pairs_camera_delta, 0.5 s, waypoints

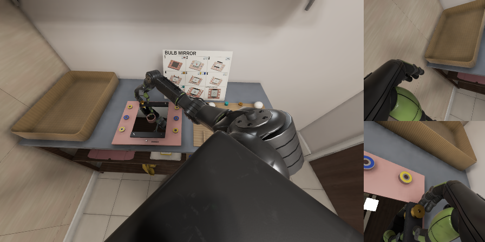R -246 -131 790, -1 57 82, -93 -30 20, 35, tips 15 23 124, 25 75 126, 6 72 125, -10 40 66, -22 39 60. L -487 63 160, 0 57 82, 70 59 -41, 96, tips 15 12 123, 21 -106 124, 4 -106 125, -13 -107 122, -28 -104 102. Base. Head -44 55. Camera 618, 0 -57 -82

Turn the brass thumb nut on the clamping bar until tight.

R: position x=-26 y=+15 z=-10 rotation rx=+0.0 ry=+0.2 rz=+0.1 grip=-2 thumb thumb_x=+0 thumb_y=+0 thumb_z=+0 index index_x=-1 index_y=-4 index_z=+0 middle middle_x=+1 middle_y=-2 middle_z=+0 ring ring_x=+0 ring_y=+0 ring_z=+0 little little_x=+0 little_y=+0 little_z=+0 | L: position x=+1 y=-1 z=+1 rotation rx=-0.1 ry=-0.1 rz=+0.1 | base forward=+0 left=+0 turn_left=-0.1 | head pan=+0.1 tilt=+0.0
